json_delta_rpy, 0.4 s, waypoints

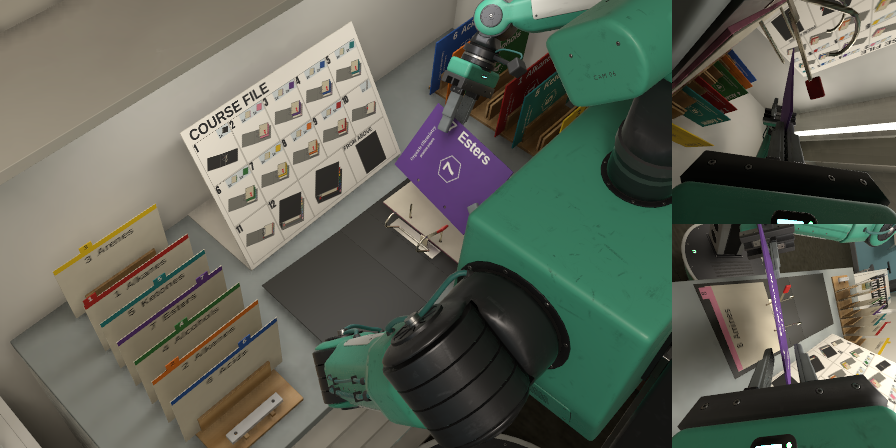R 485 -316 1029, -14 66 -74, 15 75 64, 30. L 350 -236 967, 84 -44 31, 15 75 64, 2. Base. Camera -86 574 2086, 42 -43 -79, -72 -70 0

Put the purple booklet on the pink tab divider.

{"right": {"position": {"x": 1.3, "y": -5.5, "z": 6.2}, "rotation": {"roll": -0.2, "pitch": -0.2, "yaw": 0.1}, "grip": 0.64}, "left": {"position": {"x": -3.4, "y": -2.8, "z": -2.8}, "rotation": {"roll": 1.5, "pitch": -0.6, "yaw": 0.2}, "grip": 0.00}, "base": {"forward": 0.1, "left": 0.0, "turn_left": 0.0}}
